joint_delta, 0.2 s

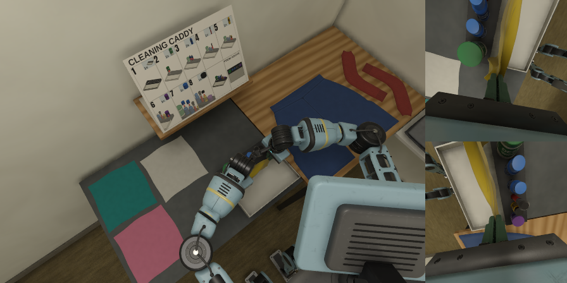R joints 111 40 -85 99 86 -93 -31, 520 -196 182, 1 -1 -100, 100 0 1, 2. L joints 115 8 -91 79 90 -89 -19, 521 -14 183, -1 -1 -100, -100 1 1, 2. Torso joints 416. Base. Camera 369 233 1210, 32 -24 -92, -60 -80 0

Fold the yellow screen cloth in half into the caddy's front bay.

R494530503501496503471498 L494457502456494501498498 B500500500
